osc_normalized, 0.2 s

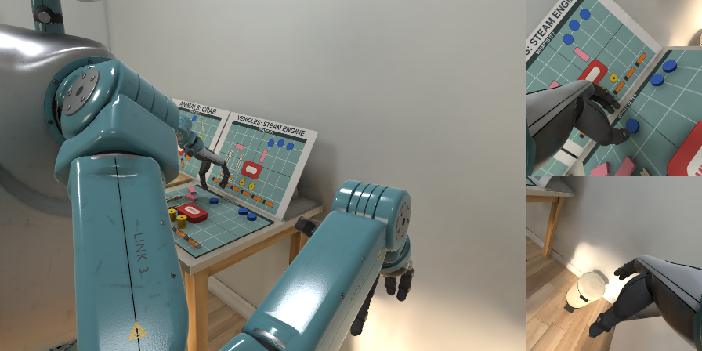R 351 -444 884, 0 0 -100, 100 0 0, 96, tips 15 -12 123, 21 106 124, 4 106 125. L 570 251 810, 0 0 -100, -97 24 0, 42, tips 15 -18 124, 24 -75 125, 6 -76 125. Base. Camera -80 -613 1242, 67 66 -34, 71 -70 4

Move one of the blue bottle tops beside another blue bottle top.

[0.000, 0.000, 0.000, 0.000, 0.000, 0.000, -1.00, 0.000, 0.000, 0.000, 0.000, 0.000, 0.000, 0.000, 0.000, 0.000, -0.002, 0.001, -0.063, 0.000, 0.000, 0.000, 0.11, 0.000, 0.000, 0.000, 0.000, 0.000, 0.000, 0.000, 0.000, 0.000, 0.000, 0.000, 0.000]
